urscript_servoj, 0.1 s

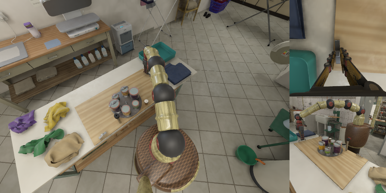R joints 30 73 9 37 0 60 -39, 746 -414 59, 0 0 -100, -16 99 0, 17. Torso joints 327. Camera 37 145 1004, 42 -31 -86, -59 -80 0
servoj([0.5267, 1.2757, 0.1632, 0.6500, 0.0037, 1.0497, -0.6866])
rq_move(222)
set_torso([0.327])

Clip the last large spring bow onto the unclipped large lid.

servoj([0.5255, 1.2625, 0.1677, 0.6604, 0.0041, 1.0491, -0.6725])
rq_move(239)
